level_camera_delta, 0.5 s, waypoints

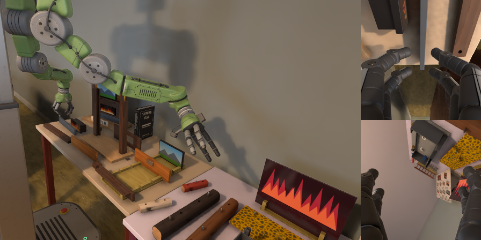R 127 361 689, 45 53 -72, 50 52 70, 126, tips 18 -74 147, 18 74 147, -18 74 147, -18 -74 147. L -688 552 1397, -14 98 15, -71 0 -70, 29, tips 18 23 147, 18 -22 147, -18 -22 147, -18 22 146. Base. Camera 627, 4 35 94, 99 -11 0

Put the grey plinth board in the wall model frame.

R502500495499499499500 L500506500500500500501t500500500i500500499m500500499r500500500 B500500500
